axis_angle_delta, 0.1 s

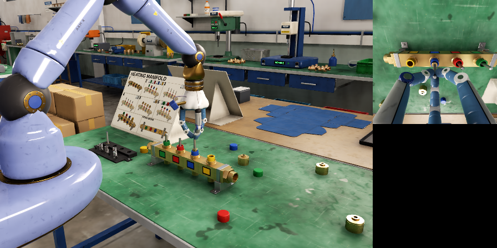R 543 -64 151, -1 0 -100, 51 86 0, 3, tips 0 -10 146, 8 5 146, -8 5 146. Base. Camera -203 -758 506, 68 67 -30, 69 -72 -3

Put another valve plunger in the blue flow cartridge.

position: 0.0 0.0 -0.5; rotation: -0.89 -0.44 -0.12 0.1; gripper: 0.0; thumb: 0.0 0.9 -0.5; index: -1.3 -0.7 -0.8; middle: 1.2 -0.7 -0.8
base: 0.0 0.0 0.0
